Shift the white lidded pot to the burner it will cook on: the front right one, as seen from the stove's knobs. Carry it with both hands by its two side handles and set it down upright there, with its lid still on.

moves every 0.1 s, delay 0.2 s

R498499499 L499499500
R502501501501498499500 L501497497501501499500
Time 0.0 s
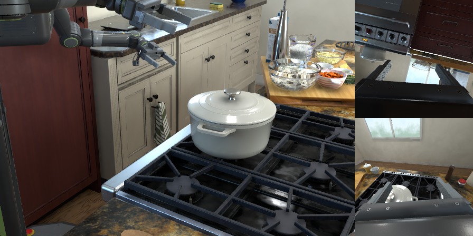C525 R506555494590532469469496405110e421530447 L492641693570535438561516577110e387609698

R507505504503494497500 L503495491503502497500
R513511505505490495500 L506492485504503495500
R518514505507487495500 L508489480506503494500
R520515504508486495500 L510487478507504494500
R519514504508485496500 L509487478507504494500
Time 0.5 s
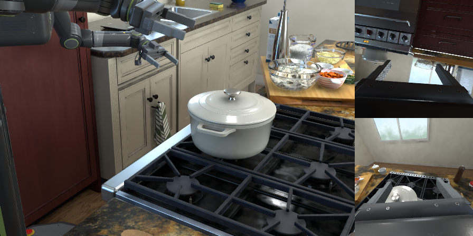C525 R511559496594529481479503402110e419528447 L494639688569535437565509576110e388610697

R517512502508485496500 L509487478506504494500
R515509502508484497500 L509487478506504494500
R512506502507484498500 L508487478507505494500
R510503502506484499500 L508487478507505494500
R508500503506484501500 L508486478507504493500
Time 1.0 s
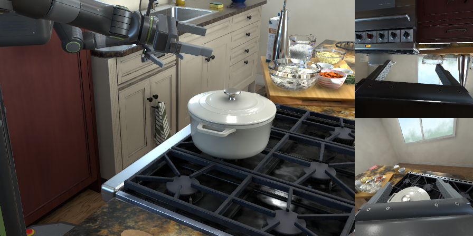C525 R522566498597522513509518402110e417526447 L500632675569535436570491571110e391613692

R507497504506484502500 L508486478506504493500
R505495505504485504500 L507486479506504494500
R504494506503487505500 L507486478507504494500
R502493508502489504500 L506488481506503494500
R501495507501493504500e504521500 L504491486504502495500
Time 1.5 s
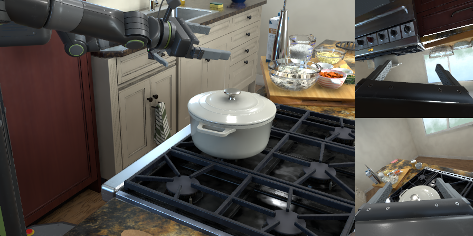C525 R527567500589523540533528410110e416531446 L504625664568535435573475563110e395615685

R502496505500497504500 L503492488503502496500
R503497505499499505500 L503491488504502496500
R505496510499499506500 L504490485505503496500
R507495517499498506500 L506487481506503495500
R508496519499499506500 L506488482505503495500
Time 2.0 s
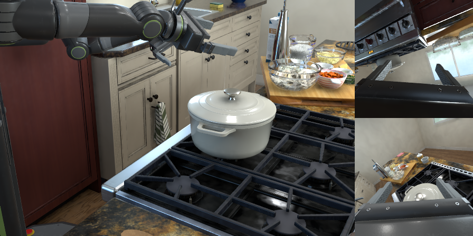C525 R531564504581530550541533415110e418541446 L508620654568535436573462556110e399617680

R505496517499501504500 L504491487504502496500
R501497511499501502500 L500494494
hold
hold
hold
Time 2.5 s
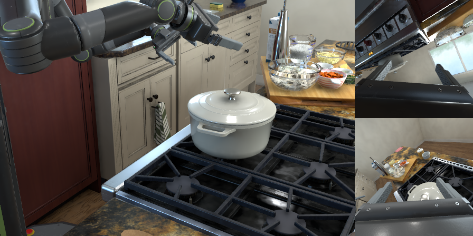C525 R535563511578538550538535414110e427555450 L510615647568535436572453550110e403618674

hold
R499499501
hold
R498498501 L499499501
hold
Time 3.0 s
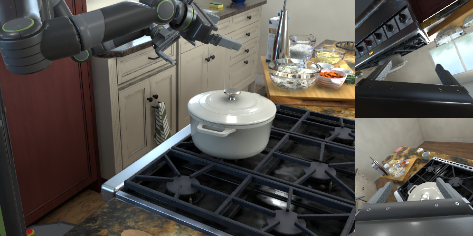C525 R534563511578537550538535414110e427556450 L510615647568535436572453550110e403618674

Re503505501 Le504503501
Re503505501 Le504506502
R498498501e503506501 Le505506502
Re503505501 Le505506502
Re503506501 Le505507502
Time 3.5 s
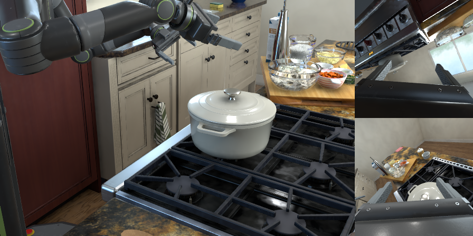C525 R534563511578537550538535414110e427556450 L510615647568535436572453551110e404619674

Re504507501 Le505508503
R498498500e504508501 L499498501e506509503
R498498500e504508501 Le506509504
Re504509501 Le507510504
Re504510501 Le507511504
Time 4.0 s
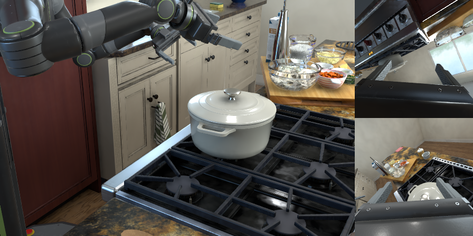C525 R534563511578537550538535414110e428557450 L510615647568535436572453551110e405623676

Re505511501 Le508512505
Re505512501 Le508512505
Re505514502 Le508512505
Re506515502 Le509512506
Re507517502 Le510513506
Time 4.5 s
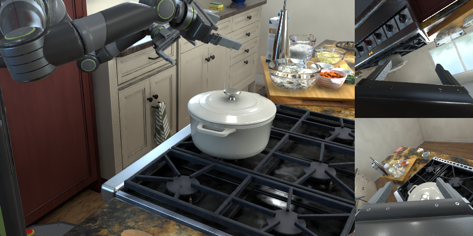C525 R534563511578537550538535414110e428559449 L510615647568535436572453551110e408630679

Re507518503 Le510513506
Re508519503 Le510512506
Re509521503 Le510511506
Re510522504 Le511511506
Re511523504 Le511511506
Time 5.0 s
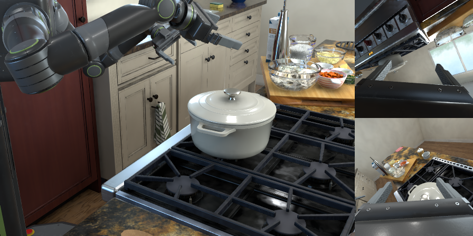C525 R534563511578537550538535414110e430566450 L510615647568535436572453551110e413637682

Re512524505 Le511511506
Re513525506 Le511510506
Re515525506 Le511510506
Re515525507 Le511509506
Re516525508 Le511509506
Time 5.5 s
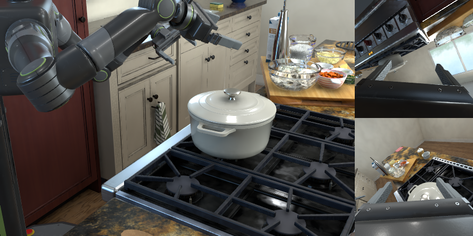C525 R534563511578537550538535414110e434576452 L510615647568535436573453550110e418643686

Re517525509 Le511509505
Re518525509 Le511508505
Re519524510 Le511508505
Re519523511 Le511508505
Re520522512 Le511507504
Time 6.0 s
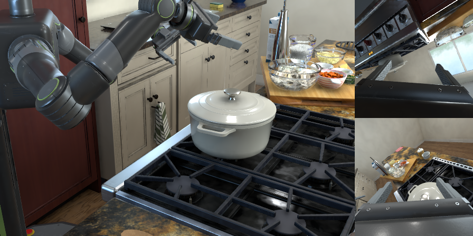C525 R534563511578537550538535414110e441587455 L510615647568536436573453550110e423649690

Re520521512 Le511507504
Re520520513 Le511507504
Re520519514 Le511507504
Re520517514 Le511507503
Re519516515 Le510506503
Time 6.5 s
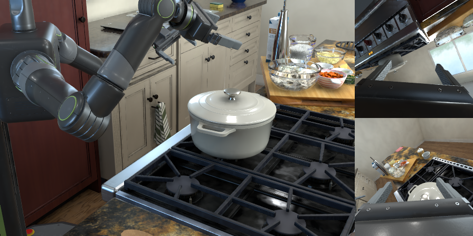C525 R534563511578537550538535414110e450598460 L510615647568535436573453550110e429653693

Re518514515 Le510506503
Re517513514 Le509506502
Re515510513 Le508505501
Re512508512 Le507504501
Re511507511 Le506504500
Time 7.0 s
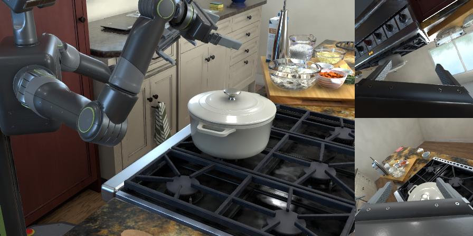C525 R534563511578537550538535414110e459605466 L510615647568535436573453550110e434656696

Re510507510 Le505504500
R499500501e509506509 Le505504500
Re508505508 Le504503499
Re506504507 Le503503499
Re505504506 Le503503499
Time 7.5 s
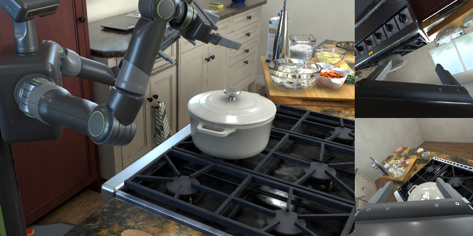C525 R534563511578537550538535414110e463608471 L510615647568535436573453550110e437657697

L498500501
R498500501e504503505 Le502503499
hold
hold
hold
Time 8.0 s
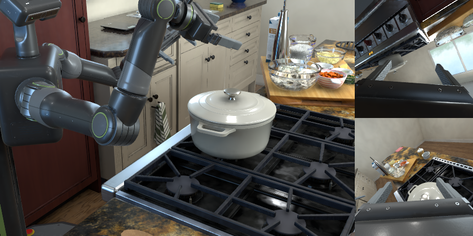C525 R534563511578537550538535414110e465609473 L510615647568535436573453550110e438658697

R498499501
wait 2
R494503491503499500460 L504494492502501496460
R489508481506497500460 L509488483503503492460
R486516474509496501460 L512482473505504489460
R487521474512496504500 L514478468506504487500
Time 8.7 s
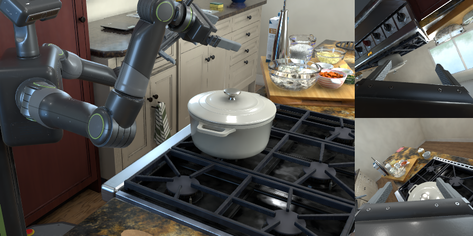C525 R533563510578536551539536415110e463610471 L511614646568535436572451550110e440658695

R489522478514498507460 L516477466506504486460
R490519483514501508460 L516477467506504486460
R487512487512504510460 L515477467506504486464
R483504489509506512460 L514476466506504486500
R478496490506508513500 L513476465507504486500
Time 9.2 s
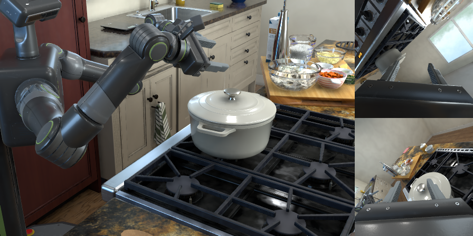C525 R527575496573530561536560428056e438610454 L520601626570524433559428536070e452655678

R475491490503510513500 L513477464507504485500
R473488490502511513500e472468501 L512477463507503485500
R472487489501511513500e479477502 L511477463506503486500
R472487487501511512500e478474505 L510477463506503486500
R474488486501511512500e473466510 L511478463507502486500
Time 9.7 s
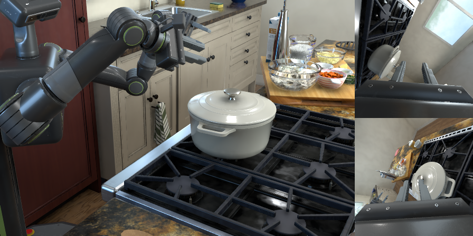C525 R516571490574543551506572431023e420595451 L528589606570514430539411522040e460648658

R477489487501510513500e473460515 L509477462507502486500
R482489489502509513500 L508477461507502486500
R493489493503508513500 L508479461507502486500
R506490497503506512500 L507480463507501487500
R514493502502503507500 L505483471505501489500
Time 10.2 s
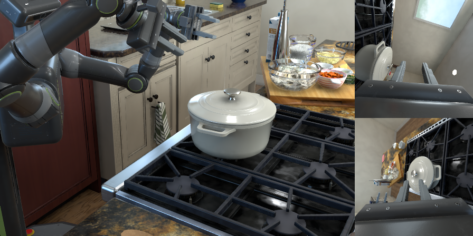C525 R505565483571559539476572435023e407576458 L534577584569504428514401508040e463638641

R516496503502500503500 L503488479504501492500
R510498502 L500494489502500496500
L498497497
L497498501
hold
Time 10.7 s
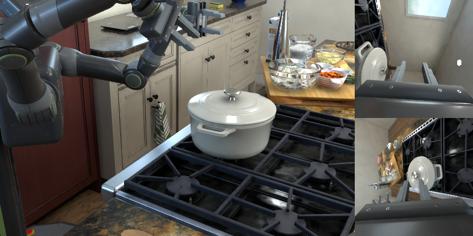C525 R512562483566565539466571439023e411560472 L537571571568500427500400500040e463631631

hold
R499500501
L498499502
R497499502
hold
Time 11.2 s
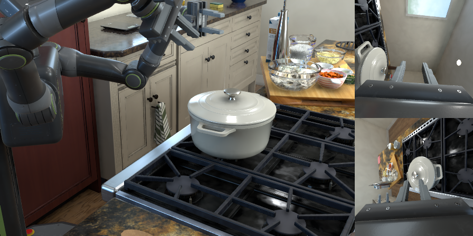C525 R512562483566564539466572439023e410560472 L537571571568500427500400500040e463631631

hold
hold
hold
R498502501 L498502501
R498507501e502508501 L498507501e500508500
R498513501e503514502 L498513501e500513500
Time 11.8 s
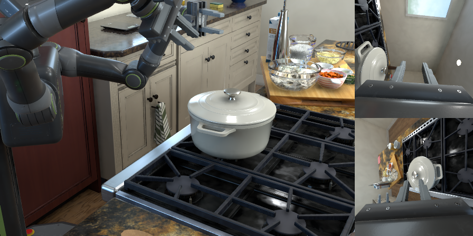C525 R511562483566564539466572439023e410560472 L537570572568500427500400500040e463631631

R498518501e502519501 L499518501e500518500
R498522501e501522498 L499521501e500521499
R498525501e501524496 L498524501e499525499
R498522501e502522498 L498522501e499522499
R498517501e502518502 L499518501e500518500
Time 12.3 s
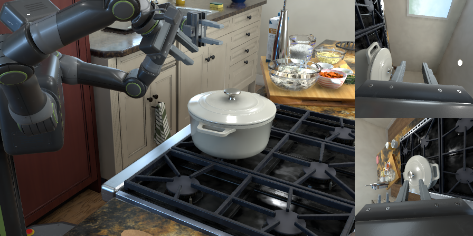C525 R511572483566564539466572439023e410568471 L537580572568500427500400500040e463640631

R498517501e502518502 L498517501e500517500
R498519501e502519501 L498518502e500519500
R498518501e502519501 L499518501e500519500
R498517501e502518502 L499517501e500517500
R498518501e502519501 L498518501e500519500
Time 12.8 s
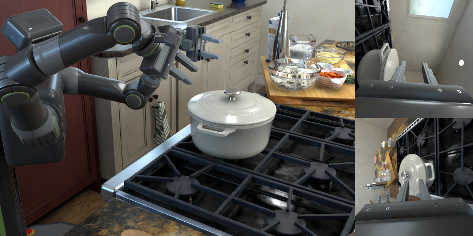C525 R511583483566564539467572439023e410580470 L536592572568500427500400500040e463651631

R498518501e502519501 L498518501e500519500
R498519501e502519501 L498519500e500519499
R498519501e502519501 L498519501e500519500
R498519501e502519501 L499519501e500519500
R498518501e502519502 L499517501e500518500
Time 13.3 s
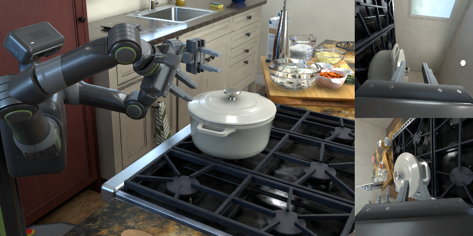C525 R511594483566564539466572439023e410590470 L536603572568500427500400500040e463662631

R498519501e502520501 L498518501e500519500
R498518501e502519502 L498518501e500519500
R499519501e502519501 L499519501e500520500
R499518501e502518502 L499518501e500518500
R498514501e503516505 L499514501e501515500
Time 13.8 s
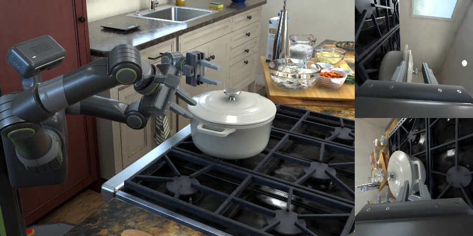C525 R511605483566564539466572439023e410601470 L536613572568500427500400500040e463673631

R498507501e503510506 L498507501e501508501
R498502501e503504503 L498502501
hold
hold
hold
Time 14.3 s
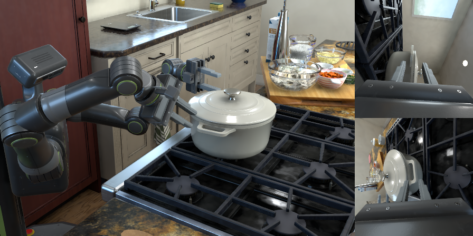C525 R511610483566564539467572439023e410608472 L537619572568500427500400500040e463679631

hold
R504504501499503497500 L505501493500498500500
R509508500498505495500 L512503485500496500500
R511509499498505494500 L515504482500495500500
R512509500498505494500 L516504483500495500500
R515512505498503496500 L518502483
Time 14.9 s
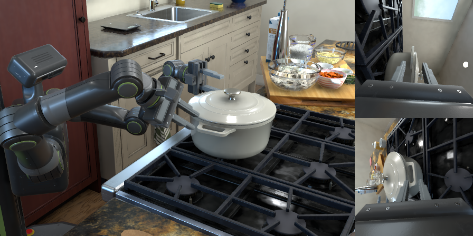C525 R514612483570562536467572439023e409610470 L539619568570500429500400500040e463678628

R518515509 L520500482
R518515510 L518500485
R514512508 L514499488
R509508505 L509498491
R506504504 L505498494
